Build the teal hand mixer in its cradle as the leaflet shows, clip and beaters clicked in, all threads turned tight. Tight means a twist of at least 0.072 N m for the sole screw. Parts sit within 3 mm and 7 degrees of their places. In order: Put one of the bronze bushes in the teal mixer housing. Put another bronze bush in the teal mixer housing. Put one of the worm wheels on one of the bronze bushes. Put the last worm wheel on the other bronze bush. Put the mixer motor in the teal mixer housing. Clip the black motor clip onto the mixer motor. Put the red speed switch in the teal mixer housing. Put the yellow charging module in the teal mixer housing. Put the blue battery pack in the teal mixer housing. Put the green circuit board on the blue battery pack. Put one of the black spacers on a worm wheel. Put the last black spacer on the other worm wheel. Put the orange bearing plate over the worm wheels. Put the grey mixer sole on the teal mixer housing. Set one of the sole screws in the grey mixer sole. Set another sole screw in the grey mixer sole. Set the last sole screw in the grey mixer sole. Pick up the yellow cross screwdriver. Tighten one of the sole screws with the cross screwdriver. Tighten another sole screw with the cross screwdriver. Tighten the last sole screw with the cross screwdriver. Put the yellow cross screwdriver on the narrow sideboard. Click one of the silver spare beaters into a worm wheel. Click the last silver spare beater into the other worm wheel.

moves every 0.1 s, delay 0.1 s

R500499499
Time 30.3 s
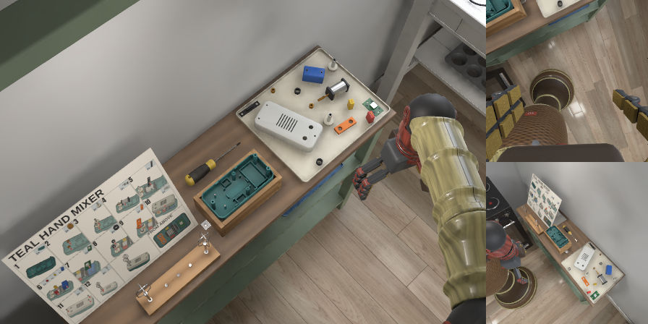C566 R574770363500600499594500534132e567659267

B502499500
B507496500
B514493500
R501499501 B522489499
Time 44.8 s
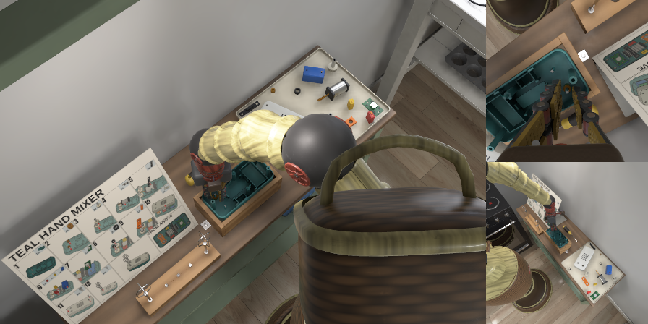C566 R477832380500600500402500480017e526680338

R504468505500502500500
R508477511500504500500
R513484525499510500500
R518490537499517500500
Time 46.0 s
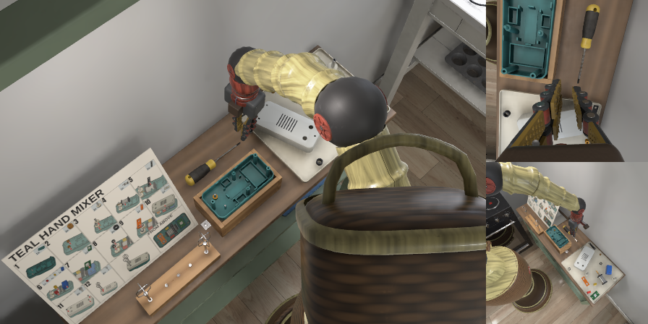C566 R496819422496600495424500565017e539681354

R525506546499539502500
R524507546500539502500
R524509546500538502500
R524511546501537502500
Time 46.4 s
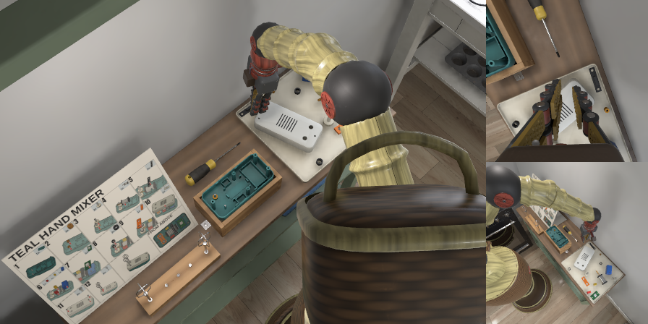C566 R505822442491600497471501596017e543687366

R524514546501536502500
R523517546501534502500
R522522544501531502500
R520527539502528502500
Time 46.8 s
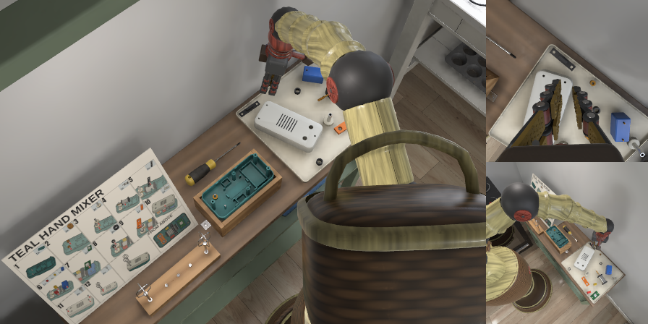C566 R513828459488599501515501599017e547696377

R516532531502523501500
R511533521502518501500
R506528511502510500500
R502519503
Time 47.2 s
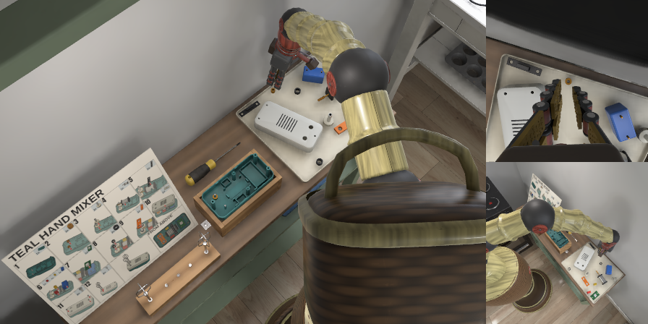C566 R520843474488599506550501587017e550709387

R499508499
R499501498
hold
hold
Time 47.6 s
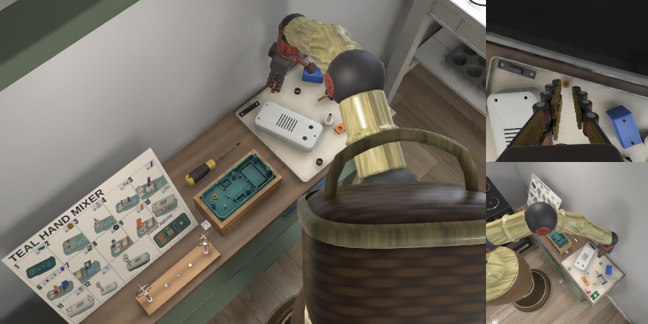C566 R520847474488599507551500586017e549712389

R501499499
R501499499500500501510
R501501498
R500504498
R500508497
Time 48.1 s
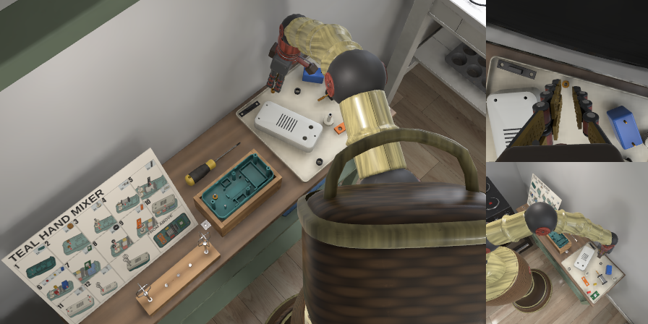C566 R520847474488599507551500586017e549712389

R500510498
R500511498
R500510498
R500509498
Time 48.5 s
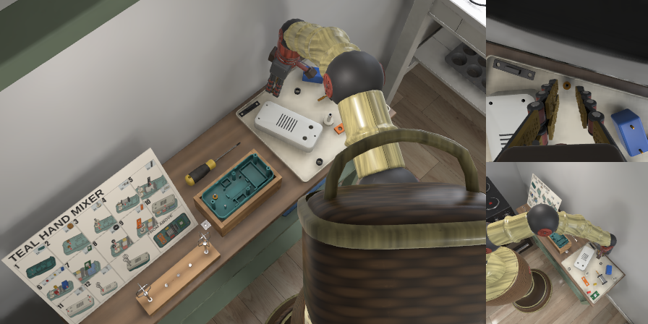C566 R520852474488599507551500586027e549715390

R500508499
R500506499
hold
hold
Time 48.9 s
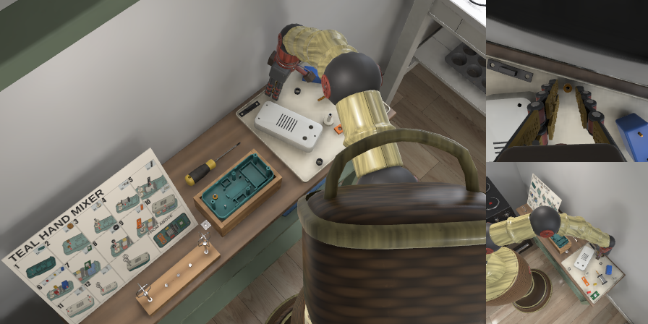C566 R520856473488599507551500586027e548717391

hold
hold
hold
hold
R501499499500500500482
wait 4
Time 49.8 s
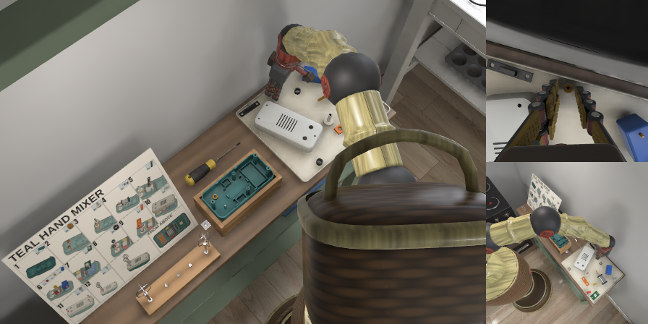C566 R519856473488599507551501586025e548717392

R501498500
hold
R501496499
R500489499501501500495
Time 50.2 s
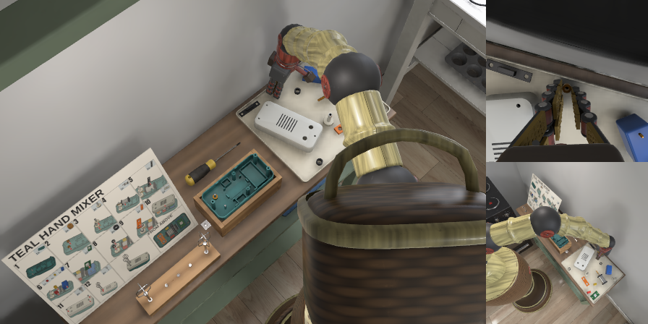C566 R520856474488599507551500586013e548717392

R500479497501502500500
R497466490500509500500
R493457481499517500500
R488457470499525500500
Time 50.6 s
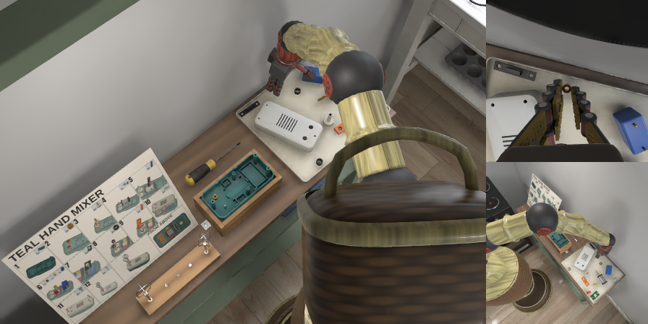C566 R519849472488599508555500583013e549711388

R485462461499530500500
R483470455499534500500
R482475453499537501500
R481480452499539501500
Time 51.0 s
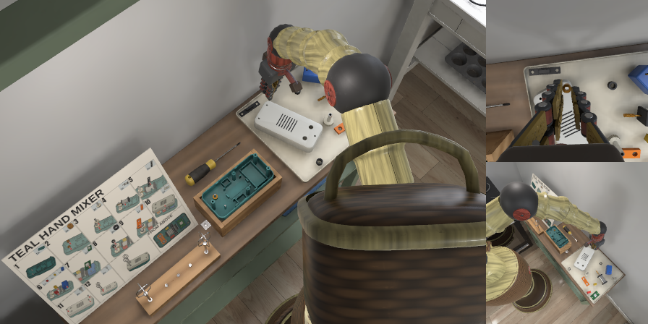C566 R514834458492599513584500555013e546695374

R481483451499540501500
R482486451498541500500
R483487452498541501500
R483490453499541501500
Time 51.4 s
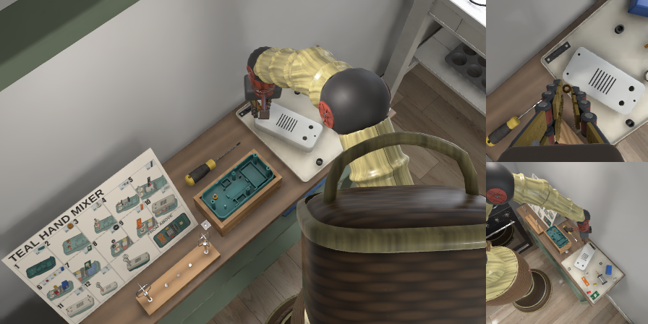C566 R506827438500599515600500501013e541685359

R483491453499541501500
R483492452499541501500
R482493451498541501500
R481495450498541501500
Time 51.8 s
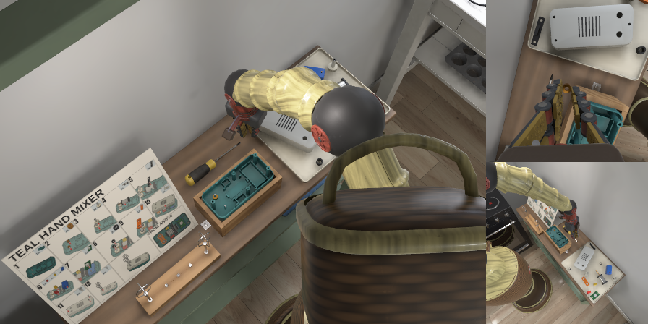C566 R499823418507599513584501446013e537680348

R481495449499540501500
R481497447499539501500
R480498446498537501500
R480501447498534501500
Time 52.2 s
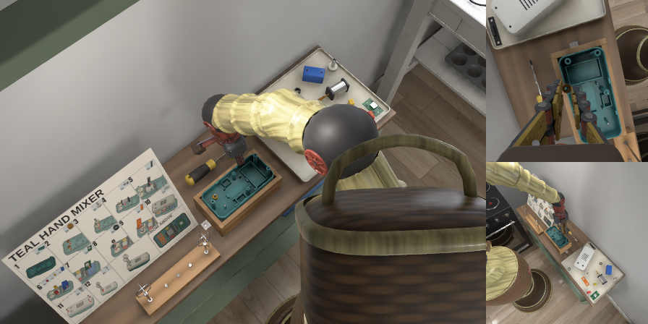C566 R491822397513599507541501409013e533677339

R480503449498529501500
R484507456499522501500
R488510466499515501500
R493513481499508501500
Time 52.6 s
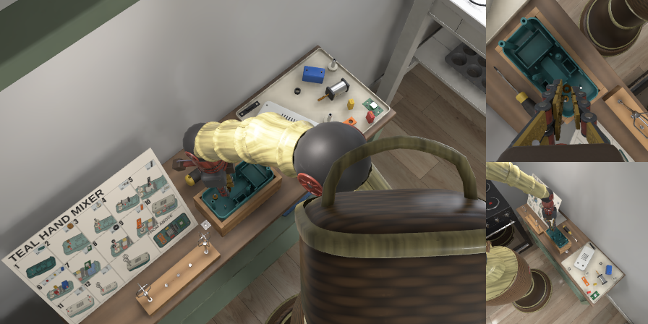C566 R484823379514599501504501400013e530677332

R498514493
R501509499
Re491501507
R501499499500500500500
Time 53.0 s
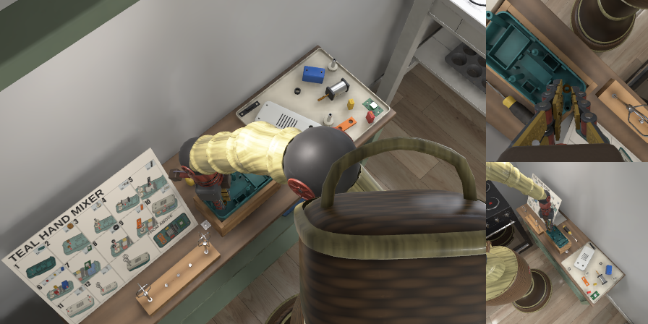C566 R482829372514599499494500400013e526679332

hold
hold
hold
R501500500
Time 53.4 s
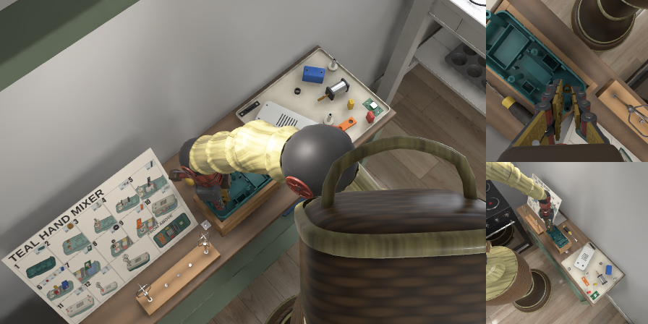C566 R481829372514599499494500400013e526679333

R501502500
R502504500
R502504500
R502504500
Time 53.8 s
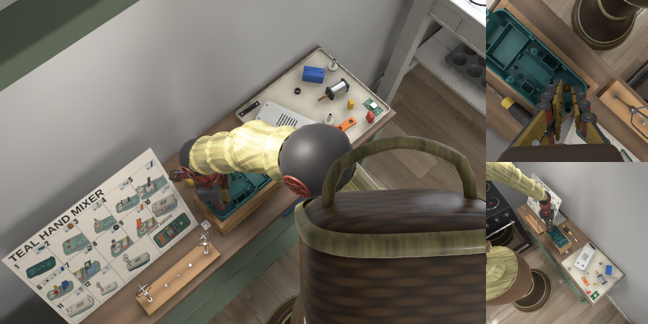C566 R482831372514599499494500400013e525679333

R501503499
R501503499
R501503499
R501504499
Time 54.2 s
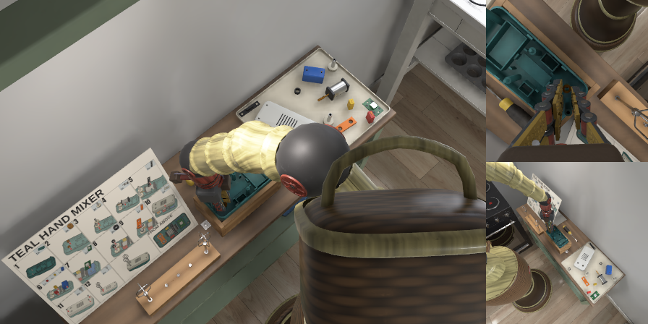C566 R482832372514599499494500400013e524680334

R501504499
R501503500
R502503500
R502504499
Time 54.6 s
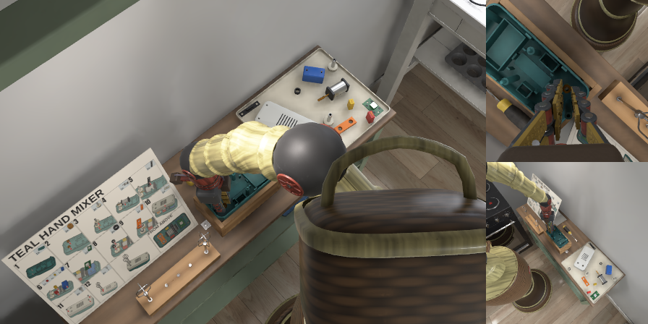C566 R481835372514599499494500400013e523682335

R502503499
R501501499
hold
hold
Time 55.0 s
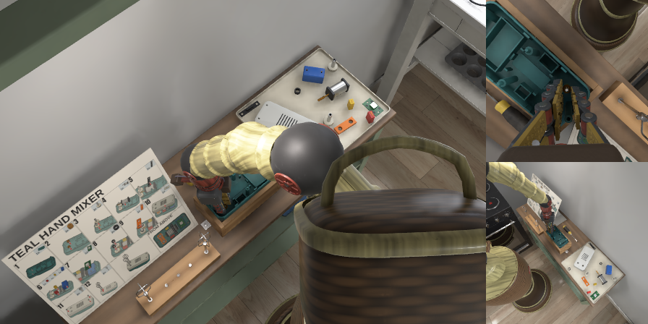C566 R482837372514599499494500400013e522683336

hold
hold
hold
R502498500
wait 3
R501498499500500500510
R501498499500500500504
R501493500
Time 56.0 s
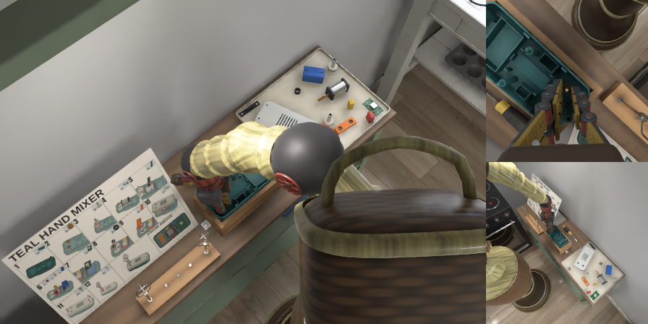C566 R482836372514599499494500400013e522683336

R502485500
R502473499
R502463498
R504462503
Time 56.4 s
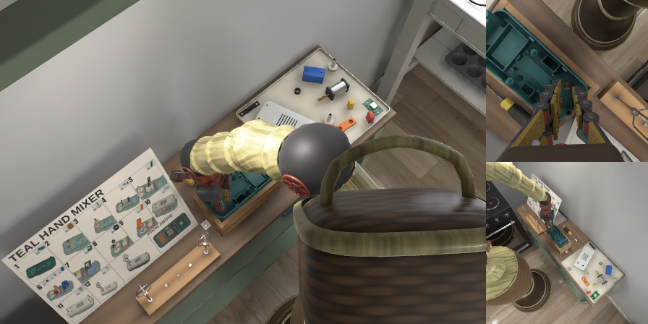C566 R482829372514599499494500400017e525680334

R509470510500500500500
R517480522
R525485534500500500500
R531489542500500501500
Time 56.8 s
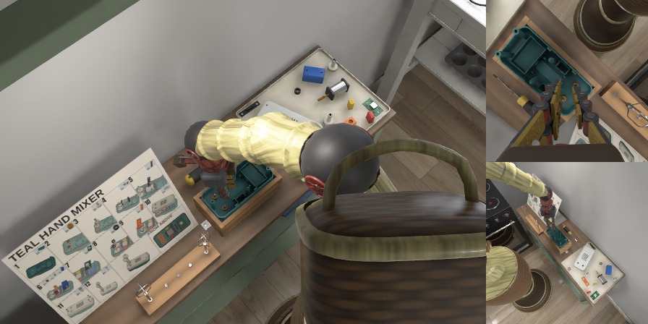C566 R486818378513599499494500400017e532674331

R533491544
R534493544501499501500
R534494545
R534496545501499501500
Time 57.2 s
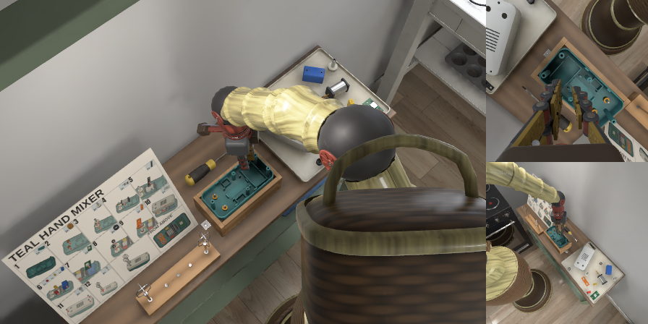C566 R497816395511599499494499400017e539674338

R534497545
R534498545501499501500
R534498546
R534500545501499501500
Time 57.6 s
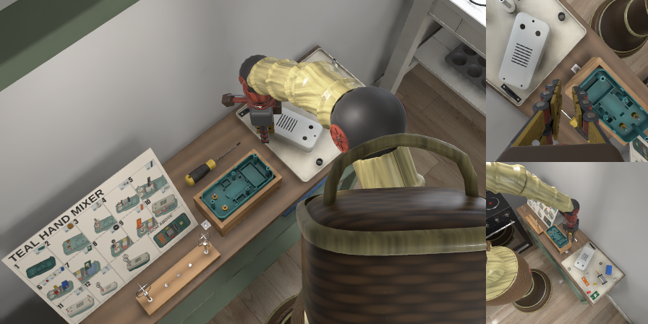C566 R512815416509600499496499400017e544676347

R534501545501499501500
R534501545501499501500
R534501545502499501500
R534502545502499502500
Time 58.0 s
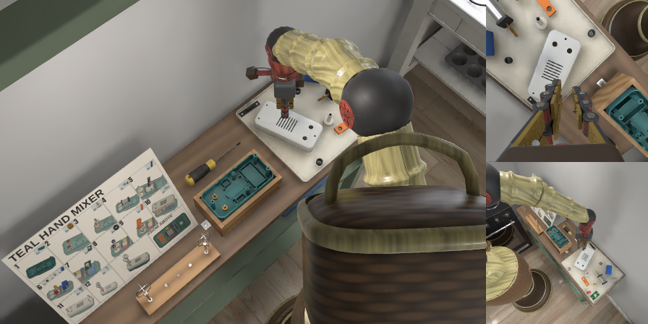C566 R525816436507600499497499400017e549680357

R534503545
R534504545501500501500
R533505545501500501500
R533507544501499502500
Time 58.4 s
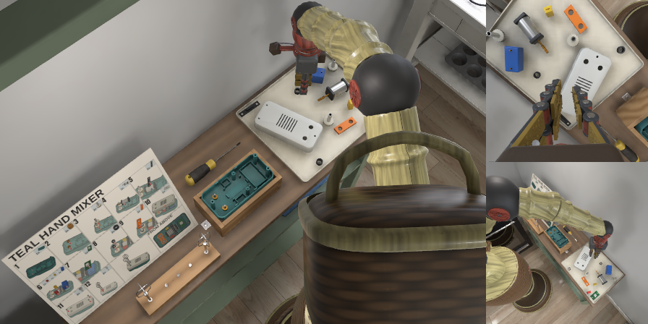C566 R538817455504600499497499400017e555687369

R533508544
R533509544501499501500
R532510543
R531513543501500501500
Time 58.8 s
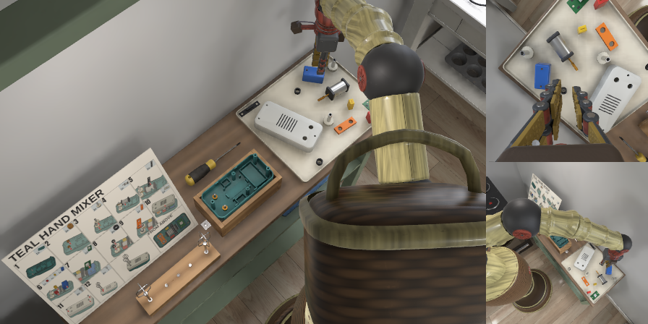C566 R551821474502600499499499400017e561697382

R530516542502500501500
R528522538502499501500
R524527532
R516528522
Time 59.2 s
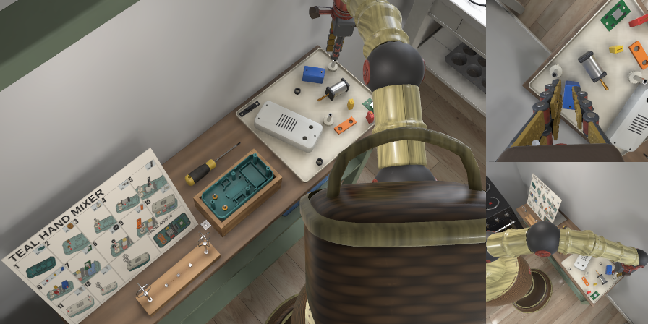C566 R563830491500600499499499400017e567713394

R507523511501500500500
R500514502
hold
hold
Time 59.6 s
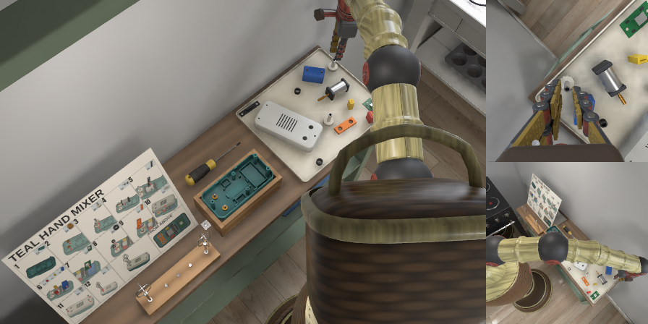C566 R566839496500600499499499400017e570724400

R499498498
hold
hold
hold
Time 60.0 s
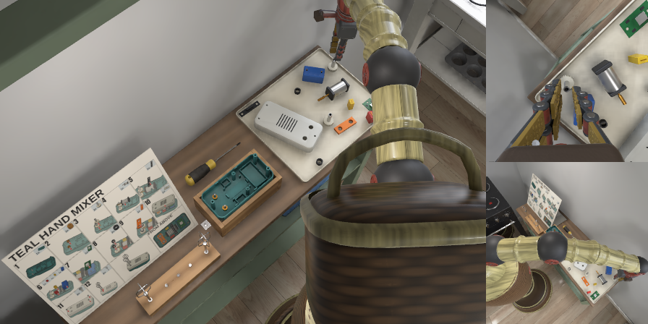C566 R566839496500600500499500400017e570724400

R498498498
R497498497
hold
hold
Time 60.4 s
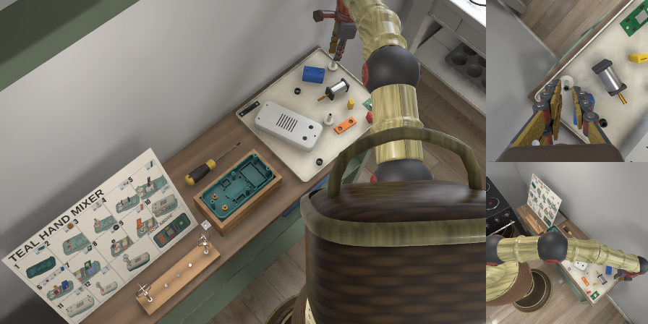C566 R566839496500600500499500400017e569724400

hold
R499502499500500500508
R499506499
R498509499
R498510500
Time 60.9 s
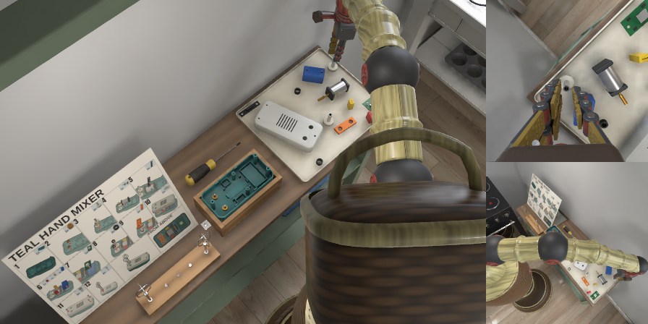C566 R566840496500600500499500400017e569725400

R498511500
R499513499
R499513499
R500510499
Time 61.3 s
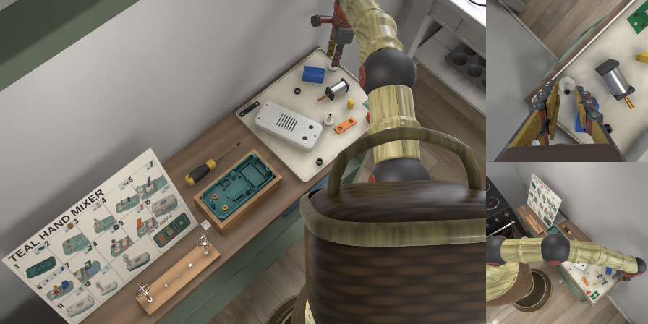C566 R565846496500600500499500400025e569729402

R500505499
hold
hold
hold
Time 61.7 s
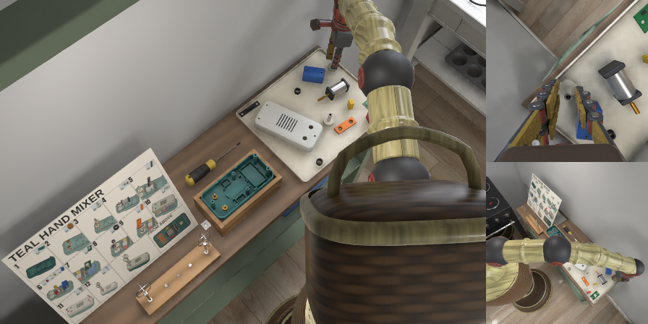C566 R565849497500600500499500400025e569731402

hold
R499498498500500500482
R499498497
hold
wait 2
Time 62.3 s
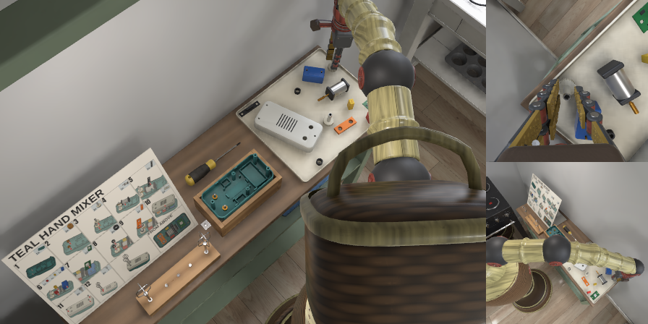C566 R565849496500600500499500400021e569731402

hold
hold
R500497499
R499489498501500500497
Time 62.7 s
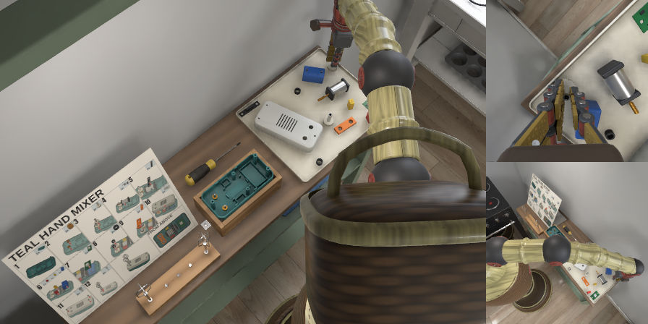C566 R565849496500600500499500400009e569731402

R498478496
R494465490
R488457481
R481458471
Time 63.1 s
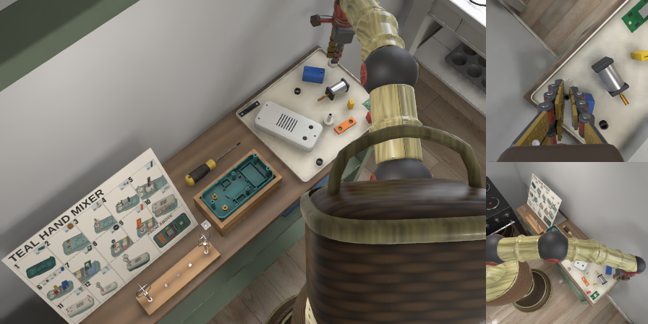C566 R564840494500600501499501400008e569724399

R475463464
R472471459
R470474458
R470479455
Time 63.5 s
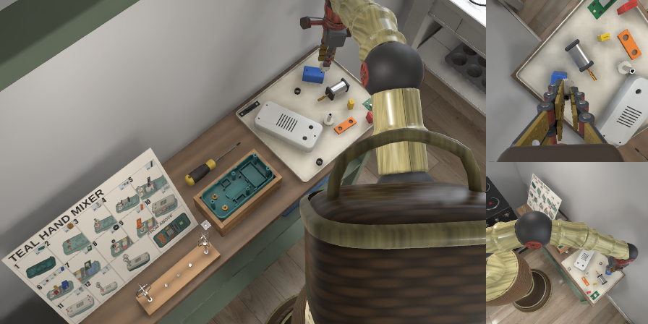C566 R554826479500600501499501400008e564706388

R469481454499499500500
R469484453
R469485453
R468488453
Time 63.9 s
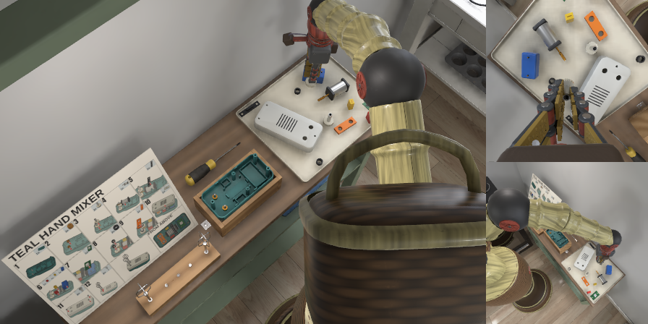C566 R543820463500600502500502400008e559692375

R468489453
R468490453
R469491453498499501500
R469492453
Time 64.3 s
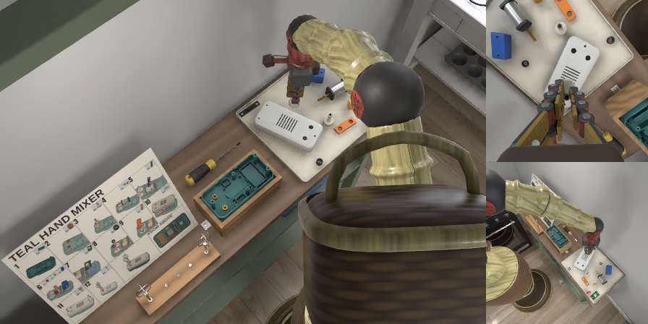C566 R529816441500600501500501400008e554682362

R469493453
R469494452
R468495453
R469496452
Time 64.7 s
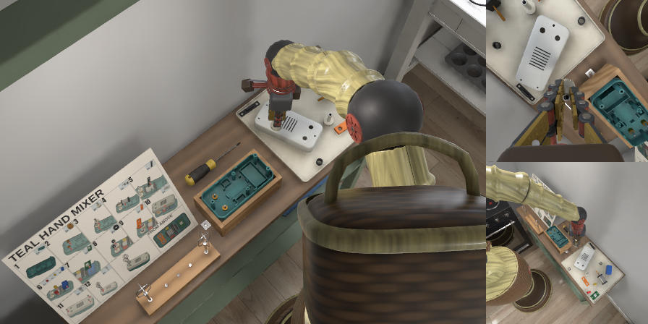C566 R516813421500600501501501400008e550676349

R469497452
R469498453499499501500
R469499453
R469500453
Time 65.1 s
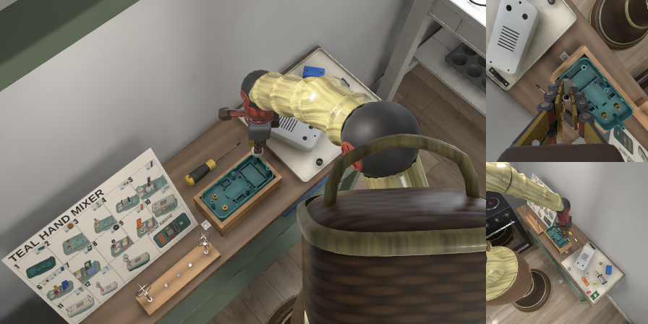C566 R503813402500600501502501400008e547672338

R468501453
R469504453
R470506454
R474510461
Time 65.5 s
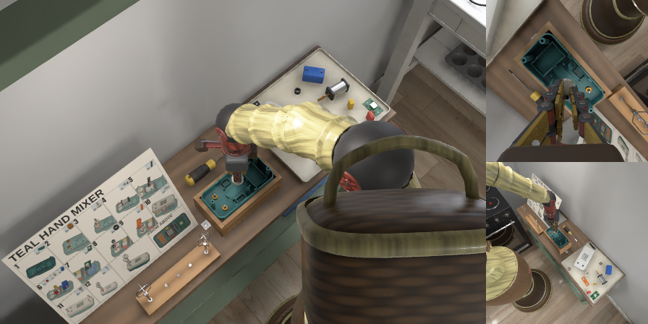C566 R492814385501600501502501400008e543670330

R480512469
R490515482
R497515493
R500510499
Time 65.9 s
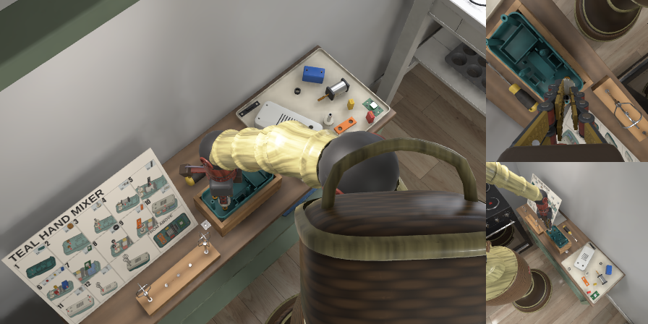C566 R484820372501600501502501400008e538671326

hold
hold
hold
hold
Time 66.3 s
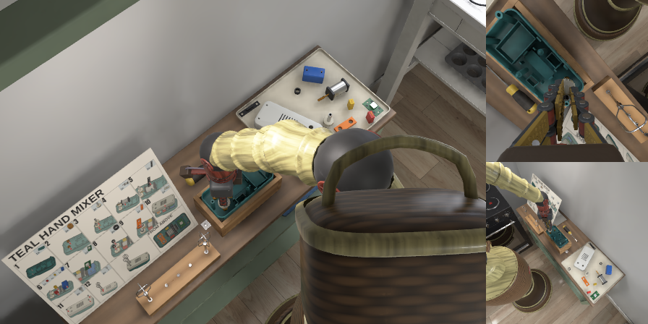C566 R484822372500600500502500400008e537673328

R502498500
R503498500
R503498500
hold
